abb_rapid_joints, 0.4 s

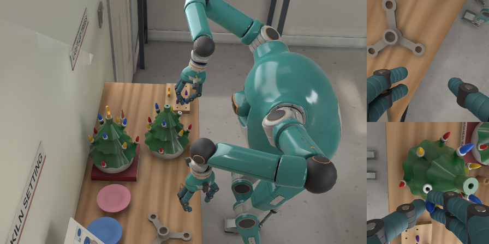R joints 131 46 -78 118 102 -81 95, 376 21 235, 24 8 -97, 96 10 25, 2, tips 0 -11 145, 12 7 147, -12 10 146. L joints 80 123 -59 120 -66 84 -135, 328 452 200, 0 0 -100, -91 -42 0, 48, tips 0 33 146, 12 -32 147, -12 -32 147. Torso joints 438. Base. Camera 402 1207 1282, -2 -71 -70, -100 -2 4
T_ROB_R: MoveAbsJ [131.4,45.6,-78.5,118.4,101.8,-81.0,95.4], vmax, fine, tool0;
T_ROB_R: g_MoveTo 2.3;
T_ROB_R: Set_thumb [0.0,-10.9,145.1];
T_ROB_R: Set_index [11.5,7.4,146.6];
T_ROB_R: Set_middle [-11.5,9.6,146.2];
T_ROB_L: MoveAbsJ [80.1,123.3,-58.6,120.3,-66.0,84.3,-134.6], vmax, fine, tool0;
T_ROB_L: g_MoveTo 47.6;
T_ROB_L: Set_thumb [0.0,32.9,145.8];
T_ROB_L: Set_index [11.5,-31.8,146.7];
T_ROB_L: Set_middle [-11.5,-31.7,146.7];
Set_torso [438.1];
Set_base [0.0,0.0,0.0];

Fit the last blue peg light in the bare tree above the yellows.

T_ROB_R: MoveAbsJ [130.4,45.6,-78.7,118.6,100.9,-80.3,95.0], vmax, fine, tool0;
T_ROB_R: g_MoveTo 0.0;
T_ROB_R: Set_thumb [0.0,-9.2,144.4];
T_ROB_R: Set_index [11.5,6.9,145.6];
T_ROB_R: Set_middle [-11.5,7.8,145.5];
T_ROB_L: MoveAbsJ [80.1,123.3,-58.6,120.2,-66.0,84.4,-134.6], vmax, fine, tool0;
T_ROB_L: Set_thumb [0.0,33.1,145.8];
T_ROB_L: Set_index [11.5,-31.9,146.6];
T_ROB_L: Set_middle [-11.5,-31.8,146.7];
